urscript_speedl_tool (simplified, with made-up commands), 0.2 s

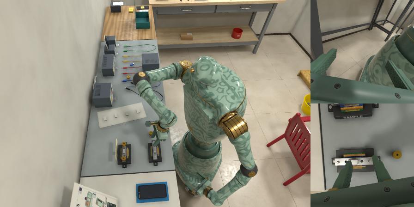R -1 1081 644, -35 93 -7, -24 -2 97, 44. L 266 1463 564, -59 34 73, 76 -7 65, 110. Base. Camera 2029, 0 76 65, 100 -1 0

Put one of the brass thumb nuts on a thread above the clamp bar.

right: speedl(in_tool([-0.019, 0.168, 0.001, 0.29, -0.56, -1.19]), a=5)
right: rq_move(139)
left: speedl(in_tool([0.000, 0.000, 0.000, 0.00, 0.00, 0.00]), a=5)
left: rq_move(0)
set_base([0.000, 0.000, 0.00])
